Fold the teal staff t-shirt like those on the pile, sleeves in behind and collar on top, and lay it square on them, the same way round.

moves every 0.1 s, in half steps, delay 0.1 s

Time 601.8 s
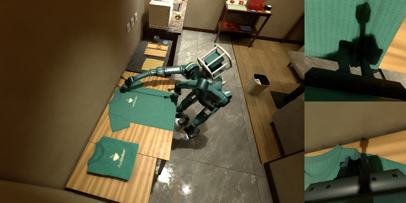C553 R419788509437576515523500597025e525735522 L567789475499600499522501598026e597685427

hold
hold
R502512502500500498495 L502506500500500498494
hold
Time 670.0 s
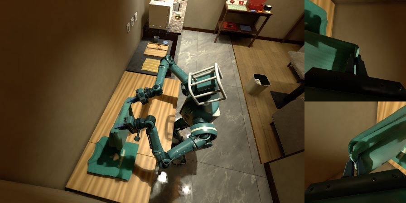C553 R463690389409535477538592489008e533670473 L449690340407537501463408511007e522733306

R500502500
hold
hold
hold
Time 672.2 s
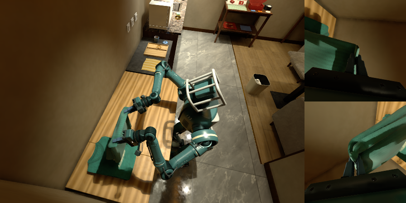C553 R460690368411535470538592492008e523670457 L449690319407537493463408508007e525733290

hold
hold
hold
hold
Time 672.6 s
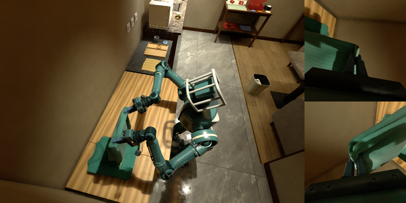C553 R459690368411535470538592492008e523670457 L449690319407537493463408508007e525733290

hold
hold
hold
hold
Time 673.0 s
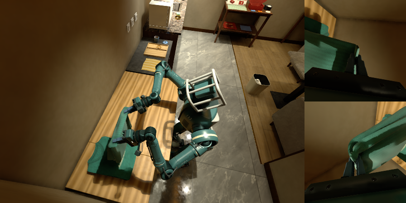C553 R460690368411535470538592492008e523670457 L449690319407537493463408508007e525733290

hold
hold
hold
hold
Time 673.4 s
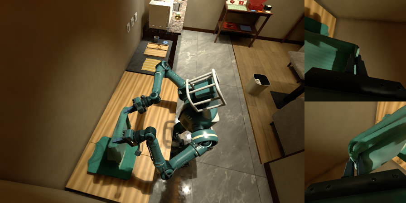C553 R460690368411535470538592492008e523670457 L449690319407537493463408508007e525733290

hold
hold
hold
hold
R481500491501500504500 L481500491502498502500e506492489
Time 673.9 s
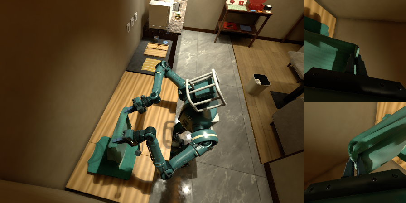C553 R460690368411535470538592492008e523670457 L449690319407537493463408508007e525733290

R460500482501500506500 L460500484501498504500e508488483
R450502479501500506500 L452500479503498506500
R452502481501500508500 L454500480503500508500
R456502484501500508500 L456500484501500508500
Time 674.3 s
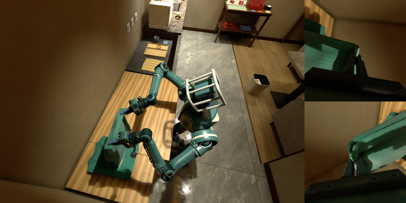C553 R450690364409531471534594493008e520673452 L440690315406533493466406507007e526732288

R456500484501500508500 L456500484501500508500
R456500484501498506500 L456500484503500508500
R455502486501498506500 L456502484503500506500
R457502486503500508500 L457502486501498506500
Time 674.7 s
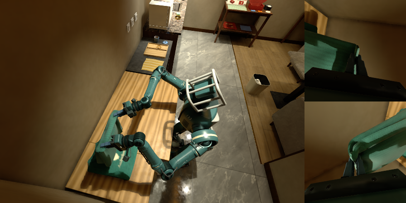C553 R441691361408527470530595494008e517677447 L431691312405529493471405506007e525732290

R457502486501500508500 L457500488501498508500
R457500488501500506500 L459500488501500508500
R457502490501500506500 L459500488501500506500
R457502490501500508500 L457502490503500506500
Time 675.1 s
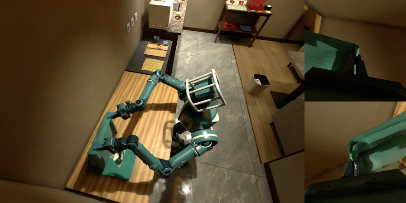C553 R431691359407523471525597495008e515681441 L422691309403525493475403505007e523731293

R457504490501498508500 L457502490503500508500
R455504490501498506500 L455504490501500508500
R455504492501500506500 L453504490501498508500
R455506492501500508500 L453506492501498508500
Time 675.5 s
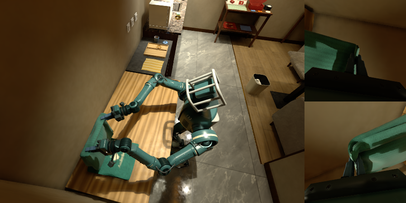C553 R421692356406519470521598496008e513686435 L412692307402520493480402504007e521729297

R453508492501500508500 L455506492501500506500
R455508492501500506500 L456508494501500506500e492476511
R458508494501500506500 L458508494503500506500e495472507
R462508495501500506500 L463508493503500506500
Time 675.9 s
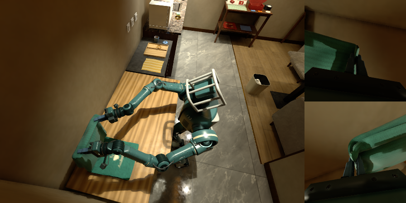C553 R411694355406515471516599497008e512692426 L402694305401515493484401503007e519724300

R466508495501500506500 L466508495501500506500
R472508498 L472508498
R478508499501500504500 L478506499
R484508500 L482508500502500502500
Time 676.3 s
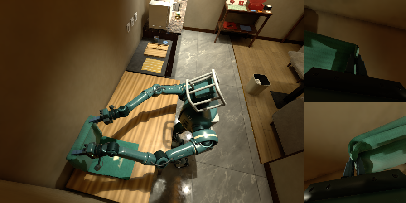C553 R404696354405511471512599498008e512698419 L394696305401512493487401503007e517720305

R486508500 L486508500501500504500
R488508502500500502500 L488510500
R490508501 L490508501
R492508501500500502500 L492508503
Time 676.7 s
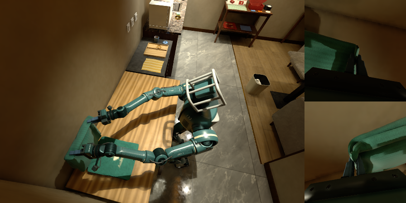C553 R401698354405510471512599498008e512701416 L392698304401511493489401502007e516719308

R494508501 L492508501502500502500
R494510501502500502500 L494510499
R496510499 L496508499
hold
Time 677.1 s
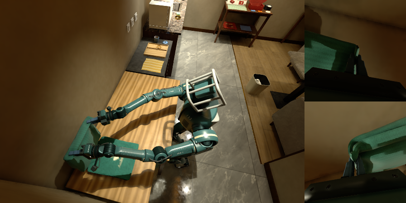C553 R399700354405510471511599498008e512703414 L390700305401510493490401502007e516719309

R500500500 L500500500
hold
hold
R500512500 L500512500
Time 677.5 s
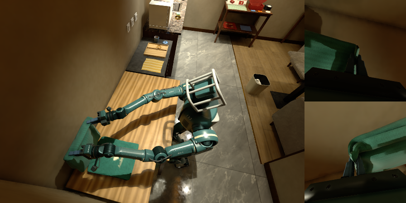C553 R399700354405510471511599498008e512703414 L390700305401510493490401502007e516719310

R498524500498500502500 L500524500498498502500
R498528502 L500530500
R500524500 L500526500
R500522500 L502522500
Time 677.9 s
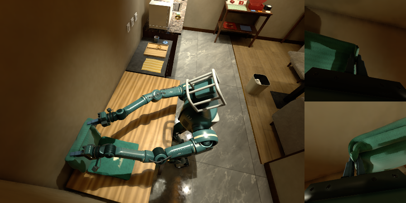C553 R399705354405509471510599497008e511705416 L390705305401510492490401503007e516724308

R500524500 L500522498
R500522500 L500522498
R500518500 L500520500
R504516499 L504516501
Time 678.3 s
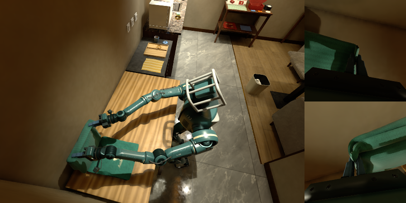C553 R399710354405509471510599497008e510707417 L390710305401510492490401503007e517727308

R508516499500500498500 L506516499500500498500
R512514498501500496500 L510514497
R516512498501500496500 L517512496501500496500
R521512497499500496500 L523514495499500496500
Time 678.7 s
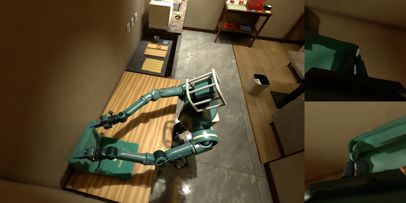C553 R401714354405511471512599497008e509706420 L392714304401511492489401502007e518731305

R523512495499500496500e498484518 L525512495499500496500
R525514495499500494500e500482518 L525516495499500494500
R525516493499498494500 L525516495499502494500
R525518495499500494500 L527520496499502494500
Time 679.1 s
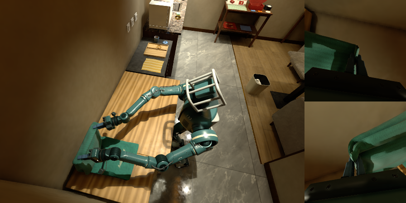C553 R407717353406515470516599496008e509703425 L398717303402516492484401504007e521737299

R527524494499500494500 L529522494499500494500
R531526494499500492500 L531526494499500492500
R533530494499500490500 L531530494499500492500
R535532493499500490500 L533532494497500492500
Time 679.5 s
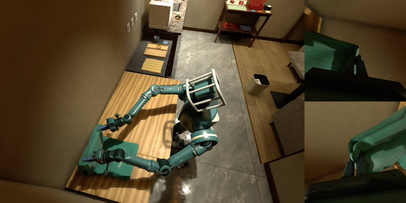C553 R413722352407519470521598495008e508702428 L404722302403521492479402505007e526742294

R535534493499500490500 L535534493497500490500
R535534493499500490500 L535534493499500490500
R535534493497500492500 L535534493499500490500
R535534493497500492500 L535534493497500490500
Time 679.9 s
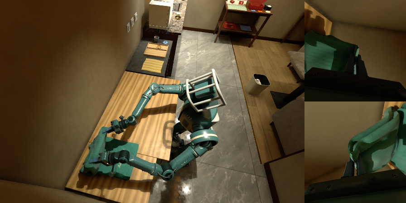C553 R422730350408526470529595494008e507702431 L412730300405529492471405506007e531747289

R537536493499500490500 L537534493497500490500e526512473
R540536491499500490500 L537536493499500490500e528512471
R540538491497500490500 L540538491499500490500
R540538491497500490500e500502502 L539540493497500490500
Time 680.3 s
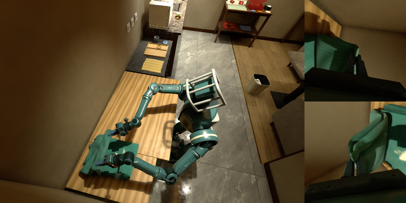C553 R430738348411532469536593492008e507703432 L421738298407536491464407507007e537751283

R535536493499500490500 L537536493497500492500
R523522495 L523522495499500494500
hold
hold
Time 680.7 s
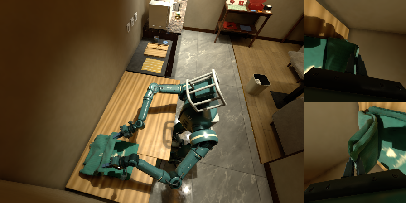C553 R435743347412536469540591492008e507704432 L426743297409540491460409508007e541753280

hold
hold
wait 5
R512512498499500496500 L512512500500500498500
R525524495499500494500 L523522497501500494500
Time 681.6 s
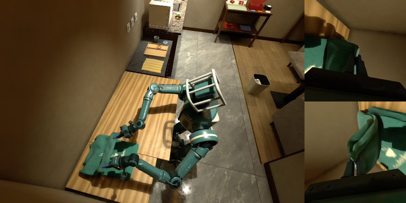C553 R436744347412537469541591492008e507704432 L427744298409540491459409508007e542753280

R529528494499500494500 L527528494501500494500
R527528496499500494500 L527526496499502494500
R527526496499500494500 L527528498499502494500
R527526496499500494500 L527526496499500494500
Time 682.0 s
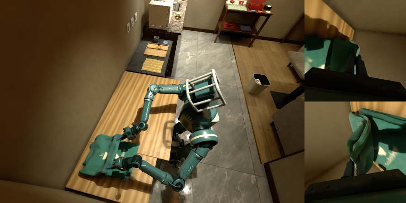C553 R442750346414540469545589491008e506706432 L433750296411544491455411509007e547755277

R527526496499500494500 L525526495499500494500
R527526496499500494500 L525526495499500494500
R525524495 L525526495
R525524495501500496500 L525524495499500496500
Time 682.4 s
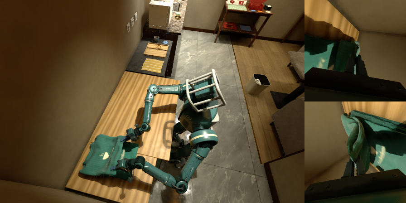C553 R448756345416543468548587490007e506708432 L438756295412547491452413509007e552757274

R525524495499500494500 L525524495499500494500
R527524496 L525522497
R525524495501500496500e501504494 L525522497501500496500
R525524495501498496500e501502494 L525524495499500496500
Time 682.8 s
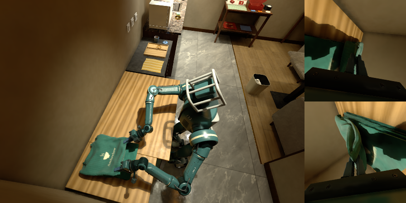C553 R453761344417546468551585490007e506710431 L444761294414550491449414510007e557758272

R525522495499500496500 L525522495499500496500
R525522497499500496500 L525524497499500496500
R525522495499500496500 L525522497501500496500e522494487
R523522497499500496500 L523522495501500496500
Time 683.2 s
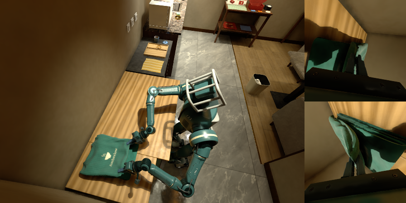C553 R459766343418548467554584489007e506712430 L449766293415552490447416510007e562758269

R525522497501500496500 L523522497499500496500
R523520497501500496500 L521520497499500496500
R515512496 L514512498
hold
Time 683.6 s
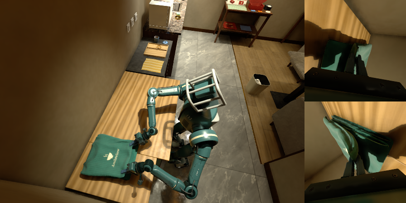C553 R463770342420550467555583489007e506714429 L453770293416554490445417511007e566758267

R500500500
hold
R500500500
R504504499 L506504499
R510510499 L512510498500498498500
R514514498 L515512496
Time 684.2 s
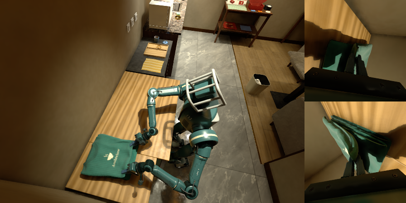C553 R464771342420550468555583489007e506715428 L455771292417555490445417510007e567758267

R514512498 L514512498
R514512498 L514512498
R514512498 L514510498
R514512498500500498500 L514512500500500498500
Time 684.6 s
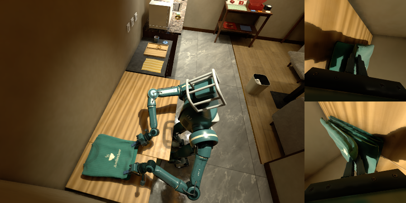C553 R467773341420550468555583489007e506716427 L457773292417555489444417510007e570758266

R514512500 L514512500
R514512500 L514512498
R514510498 L512510498498500498500
R510506497 L508506499
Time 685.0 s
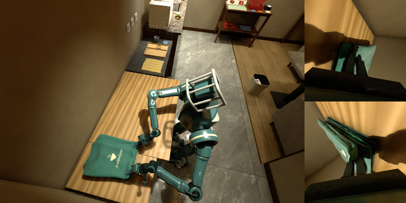C553 R470776341420550468556582489007e506718426 L461776292417555489444418510007e573757265

R504502499500500498500 L504504501
hold
R500500500
hold
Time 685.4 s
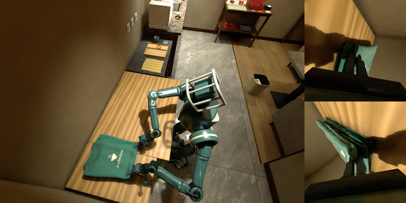C553 R471776341420551468556582489007e506718426 L461776292418556489443418511007e573757265

R500500500500500500505 L500500500500500500505
L500498500
R500498500500500500512 L500498500500500500513
L500496500
R504500501500500500515 L500496500500500500514
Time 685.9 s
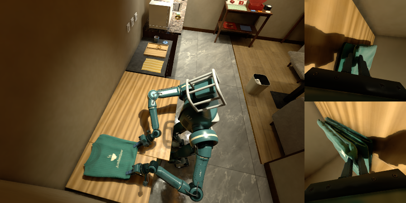C553 R470775341420550468556582489023e506718426 L461776292418556489443418511024e573757264

R504500501 L500496500
R506502499 L500496498
R506502499 L502498498
R510502497 L506498499
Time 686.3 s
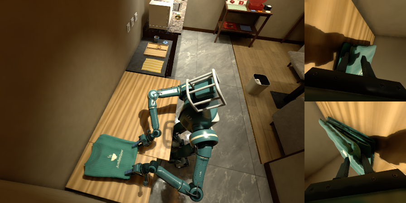C553 R470775341419550468555583489034e506717426 L461775291418556489443418511035e573757264

R519502496 L514498498
R529500494 L525496495
R537496493 L533494492e531470478
R542492489 L538492491
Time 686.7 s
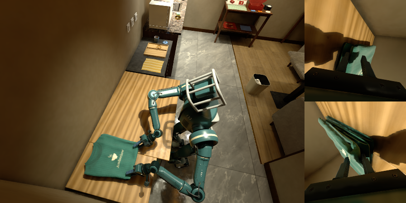C553 R476774340420550468556582489035e507717425 L466774290417555489444418511035e578753261

R540486491 L540488491
R540482491 L539482493
R535474493e503480490 L535474493
R529466494500500498511e505472491 L529470494500502500511
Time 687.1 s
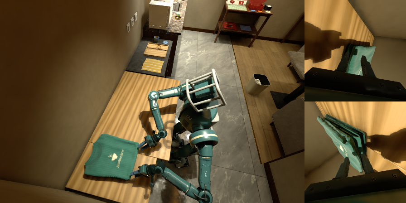C553 R483771338420550468556582489035e508715422 L474771289417555489444418510035e585744257

R514464502e502476502 L516466500500502498500
R499466510499500496518e498478518 L503466506500500498517
R488458515499500494500e494474531 L492456511500500498500
R487452518499500494513e496472532 L492454513498500498514
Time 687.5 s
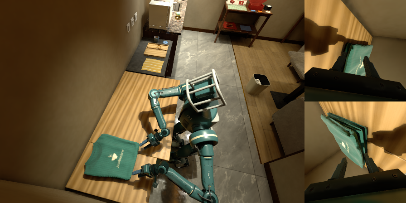C553 R485762340422553467559580489057e507710425 L476762289418556490443419510057e585740255

R487446520499500494500 L490446513498500498500
R485442522499500492513 L490442515499500496514
R483436524497500492500 L490436515
R482434526497500492514 L490434515500500498513
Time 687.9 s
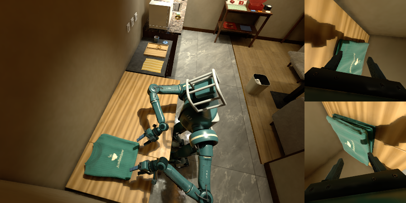C553 R483751344424556467562577488079e507702434 L474751292419558489441420511079e576743257

R482432526499500490500 L490432515501500496500
R482432526499500490514 L488432517499500496513
R482434526499500492500 L488436517
R483436524499500492511 L490438515500500498511
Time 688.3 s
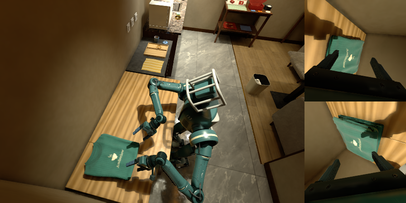C553 R479736349429561466568572487102e508696443 L472736296421560489439422512101e563743261

R485442520497500494500 L492444513500500498500
R487448518497500494500 L492448513500500498500
R490456517499500494500 L492456511498500498500
R490464515 L493464507
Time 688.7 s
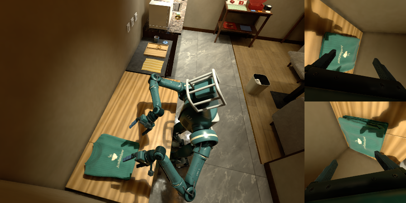C553 R476724354432564465572568486110e509692448 L470724299422561490438423512110e553739265

R493478509500500498500 L496478503
hold
hold
hold
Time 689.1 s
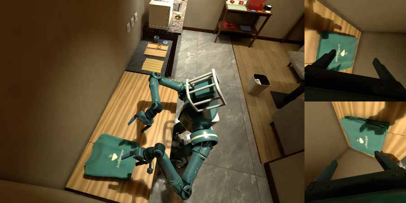C553 R475720356433565465573567486110e510691449 L469720300422562489437423512110e550737266

hold
hold
hold
hold
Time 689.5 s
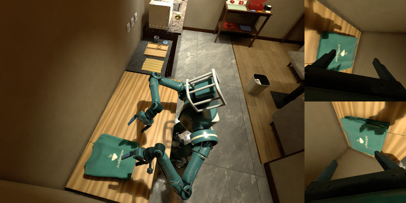C553 R475720356433565465573567486110e510691449 L469720300422562489437423512110e551738266

hold
hold
hold
hold
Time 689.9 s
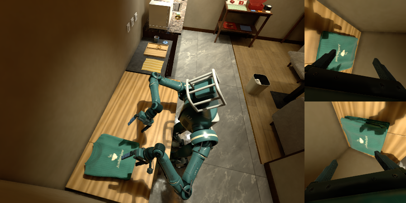C553 R475720355433565465573567486110e510691449 L469720300422562489437423512110e551738266

done
